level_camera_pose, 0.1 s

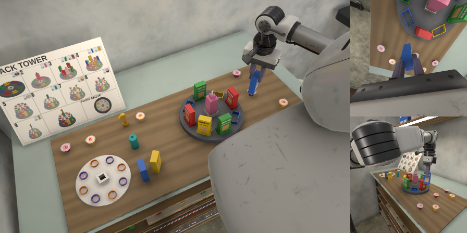R 250 679 702, 0 100 1, -84 0 54, 21. Base. Camera 862, -4 78 62, 100 6 0
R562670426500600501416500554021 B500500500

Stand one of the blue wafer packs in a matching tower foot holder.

R553668417500600500412500548016
